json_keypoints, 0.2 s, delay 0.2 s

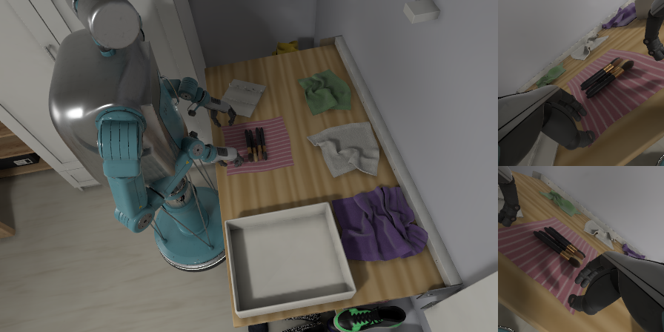R 274 -56 824, 1 12 -99, 100 -3 0, 24, tips 16 28 123, 21 65 124, 4 69 125. L 282 150 824, 0 -12 -99, -100 4 0, 32, tips 15 -24 124, 21 -70 125, 4 -70 126. Base. Camera 328 -798 1915, 1 55 -84, 98 -18 -11
{"right": {"points": [273.5, -70.7, 943.2, 252.2, -55.3, 824.1, 296.2, -56.8, 824.1], "thumb": [15.5, 28.0, 123.3], "index": [20.8, 65.3, 124.2], "middle": [4.4, 68.6, 124.7]}, "left": {"points": [282.4, 164.4, 943.5, 256.6, 151.3, 824.2, 308.1, 149.5, 824.4], "thumb": [15.3, -23.6, 124.1], "index": [21.1, -70.3, 125.4], "middle": [4.0, -69.9, 125.5]}, "base": [0.0, 0.0, 0.000]}

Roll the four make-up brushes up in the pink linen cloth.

{"right": {"points": [273.9, -72.3, 943.3, 248.7, -56.7, 824.2, 300.6, -58.5, 824.2], "thumb": [15.5, 23.6, 124.3], "index": [20.8, 70.2, 125.5], "middle": [4.4, 70.9, 125.0]}, "left": {"points": [282.4, 164.5, 943.5, 256.7, 151.4, 824.2, 307.9, 149.5, 824.4], "thumb": [15.5, -23.5, 124.1], "index": [21.1, -69.6, 125.4], "middle": [4.0, -70.0, 125.5]}, "base": [0.0, -0.2, 0.000]}
